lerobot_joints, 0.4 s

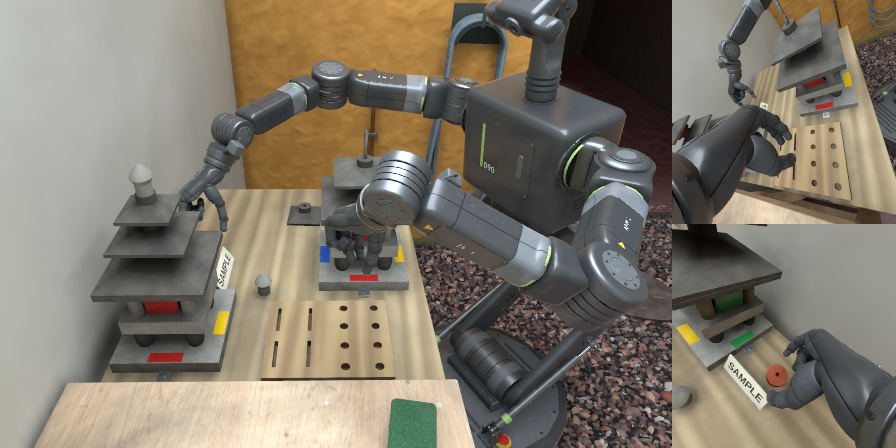R joints 104 35 -105 60 99 -43 34, 715 -218 83, 1 34 -94, 100 -5 -1, 42, tips 15 8 124, 15 86 126, 7 44 75, -10 40 66, -21 39 60. L joints 94 36 -59 77 108 -92 -44, 535 149 196, 0 0 -100, -1 100 0, 20, tips 15 -29 125, 23 -64 125, 7 -64 125, -10 -40 66, -21 -39 59. Torso joints 215. Base. Camera 857 695 700, -37 -74 -56, -89 45 0
{"right_j1.pos": 104.3, "right_j2.pos": 35.2, "right_j3.pos": -104.9, "right_j4.pos": 60.3, "right_j5.pos": 98.7, "right_j6.pos": -43.0, "right_j7.pos": 34.3, "right_grip.pos": 44, "right_thumb_x.pos": 15.1, "right_thumb_y.pos": 7.8, "right_thumb_z.pos": 124.4, "right_index_x.pos": 14.8, "right_index_y.pos": 86.0, "right_index_z.pos": 125.8, "right_middle_x.pos": 6.7, "right_middle_y.pos": 44.0, "right_middle_z.pos": 74.5, "right_ring_x.pos": -9.7, "right_ring_y.pos": 40.1, "right_ring_z.pos": 66.0, "right_little_x.pos": -21.1, "right_little_y.pos": 38.9, "right_little_z.pos": 59.5, "left_j1.pos": 94.0, "left_j2.pos": 36.1, "left_j3.pos": -59.4, "left_j4.pos": 76.6, "left_j5.pos": 108.4, "left_j6.pos": -91.9, "left_j7.pos": -44.3, "left_grip.pos": 21, "left_thumb_x.pos": 14.6, "left_thumb_y.pos": -29.0, "left_thumb_z.pos": 124.9, "left_index_x.pos": 23.4, "left_index_y.pos": -64.0, "left_index_z.pos": 125.5, "left_middle_x.pos": 6.7, "left_middle_y.pos": -64.0, "left_middle_z.pos": 125.3, "left_ring_x.pos": -10.3, "left_ring_y.pos": -40.4, "left_ring_z.pos": 66.2, "left_little_x.pos": -21.1, "left_little_y.pos": -39.1, "left_little_z.pos": 59.3, "t1.pos": 215.2, "forward.pos": 0.0, "left.pos": 0.0, "turn_left.pos": 0.0}

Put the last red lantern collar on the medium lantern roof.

{"right_j1.pos": 98.4, "right_j2.pos": 30.9, "right_j3.pos": -103.2, "right_j4.pos": 50.7, "right_j5.pos": 100.8, "right_j6.pos": -40.1, "right_j7.pos": 28.3, "right_grip.pos": 44, "right_thumb_x.pos": 15.6, "right_thumb_y.pos": 7.7, "right_thumb_z.pos": 124.4, "right_index_x.pos": 14.8, "right_index_y.pos": 86.2, "right_index_z.pos": 125.8, "right_middle_x.pos": 6.7, "right_middle_y.pos": 44.0, "right_middle_z.pos": 74.5, "right_ring_x.pos": -9.8, "right_ring_y.pos": 40.2, "right_ring_z.pos": 65.5, "right_little_x.pos": -20.7, "right_little_y.pos": 38.9, "right_little_z.pos": 59.5, "left_j1.pos": 94.0, "left_j2.pos": 36.2, "left_j3.pos": -59.3, "left_j4.pos": 76.7, "left_j5.pos": 108.4, "left_j6.pos": -91.9, "left_j7.pos": -44.3, "left_grip.pos": 21, "left_thumb_x.pos": 14.7, "left_thumb_y.pos": -28.7, "left_thumb_z.pos": 124.0, "left_index_x.pos": 23.3, "left_index_y.pos": -64.2, "left_index_z.pos": 125.5, "left_middle_x.pos": 6.7, "left_middle_y.pos": -63.8, "left_middle_z.pos": 125.9, "left_ring_x.pos": -10.3, "left_ring_y.pos": -40.4, "left_ring_z.pos": 66.3, "left_little_x.pos": -21.5, "left_little_y.pos": -39.1, "left_little_z.pos": 58.7, "t1.pos": 215.4, "forward.pos": 0.0, "left.pos": 0.0, "turn_left.pos": 0.0}
